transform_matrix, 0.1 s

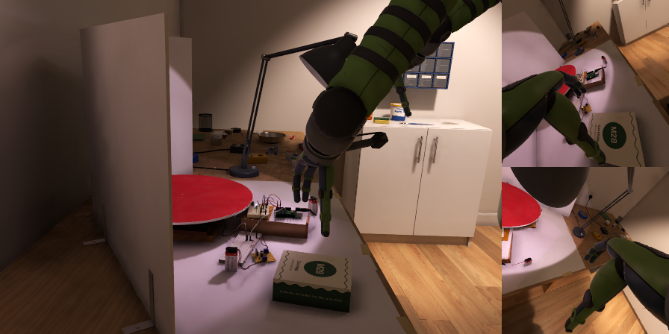R 511 103 306, 0 0 -100, 100 0 0, 118, tips 15 -28 141, 23 110 144, 6 110 144. L 364 617 161, 9 -9 -99, -84 53 -12, 118, tips 15 27 141, 23 -110 144, 6 -110 144. Camera -90 1232 454, 69 -68 -26, -69 -72 3
right matrix: 0.000 1.000 -0.002 0.511 1.000 0.000 -0.001 0.103 -0.001 -0.002 -1.000 0.306; gripper: 0.118; thumb: 0.015 -0.028 0.141; index: 0.023 0.110 0.144; middle: 0.006 0.110 0.144
left matrix: -0.536 -0.840 0.086 0.364 -0.843 0.530 -0.089 0.617 0.029 -0.120 -0.992 0.161; gripper: 0.118; thumb: 0.015 0.027 0.141; index: 0.023 -0.110 0.144; middle: 0.006 -0.110 0.144

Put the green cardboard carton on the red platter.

right matrix: 0.000 1.000 -0.001 0.511 1.000 0.000 -0.001 0.103 -0.001 -0.001 -1.000 0.306
left matrix: -0.688 -0.719 0.098 0.356 -0.725 0.678 -0.123 0.621 0.022 -0.156 -0.988 0.127
